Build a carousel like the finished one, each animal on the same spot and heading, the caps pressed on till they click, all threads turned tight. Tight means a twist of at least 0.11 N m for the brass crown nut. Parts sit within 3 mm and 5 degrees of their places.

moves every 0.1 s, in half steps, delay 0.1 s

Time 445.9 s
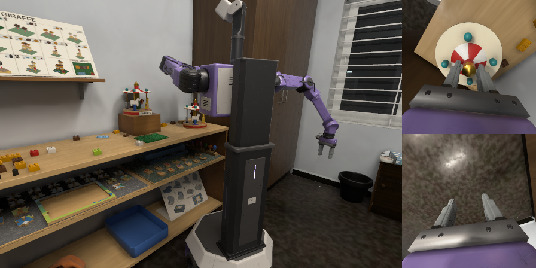C514 R715620592500600500452500588060e662501594 L489541646500600500400500497039e452476571

L498498500500360500500e521464495
L498496500500388500500
L500494498500430500500
hold
hold
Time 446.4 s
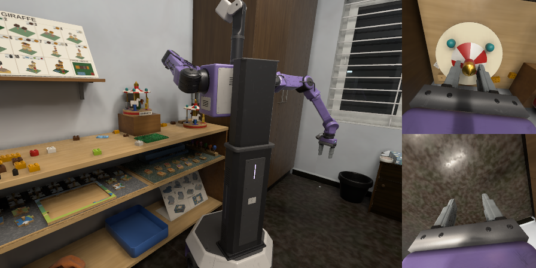C514 R715621592500600500452500588060e662501594 L489540646500600500432500427039e455471570

hold
L498500500500500500461
hold
hold
hold
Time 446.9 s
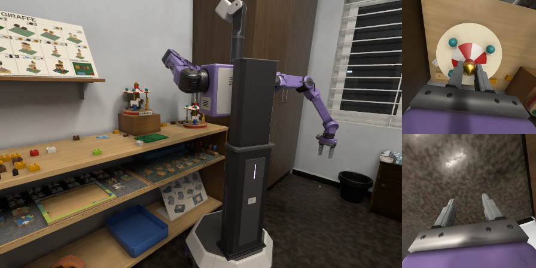C514 R715621592500600500452500588060e662501594 L489540646500600500433500426029e455470570

hold
L498500500500528500500
L498500500500572500500e484522502
L498500500500614500500
L498502500500636500500e475542506
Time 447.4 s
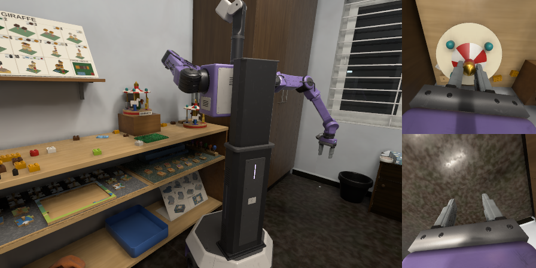C514 R715621592500600500452500588060e662501594 L489540646500600500414500449029e453473570

L498502500500644500500
L500502500500646500500e479546505
L500504500500646500500
L500504500500646500500e485546506
L500504500500646500500
